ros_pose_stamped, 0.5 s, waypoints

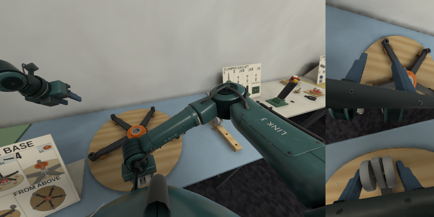R 277 73 83, 1 0 -100, -26 97 0, 62. L 512 379 306, 61 0 -79, 19 -97 15, 48. Base. Camera 114 -3 582, 77 -3 -64, -4 -100 0
right_pose: {position: {x: 0.2766, y: 0.0727, z: 0.0829}, orientation: {x: -0.131, y: 0.991, z: 0.000, w: 0.003}}
right_gripper: {position: 0.0617}
left_pose: {position: {x: 0.5117, y: 0.3789, z: 0.3064}, orientation: {x: 0.940, y: 0.114, z: 0.319, w: 0.041}}
left_gripper: {position: 0.0484}
base: {forward: 0.0000, left: 0.0000, turn_left: 0.000}

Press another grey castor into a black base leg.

right_pose: {position: {x: 0.2892, y: 0.0498, z: 0.1811}, orientation: {x: -0.051, y: 0.999, z: 0.006, w: -0.004}}
left_pose: {position: {x: 0.5117, y: 0.3789, z: 0.3066}, orientation: {x: 0.940, y: 0.114, z: 0.319, w: 0.041}}
